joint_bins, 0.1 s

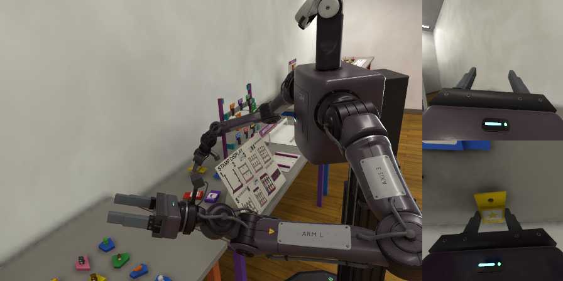R joints 20 49 -20 60 -38 -32 -104, 571 -542 42, 44 -21 -87, 44 90 1, 52. L joints -3 66 -15 112 43 -14 40, 605 416 482, 92 14 37, 22 -96 -17, 74. Torso joints 784. Base. Camera 372 872 800, 6 -92 -39, -99 -2 -11

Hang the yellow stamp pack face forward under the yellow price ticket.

110 133 147 151 119 123 149 119 128 128 128 128 128 128 128 171 128 128 128 128
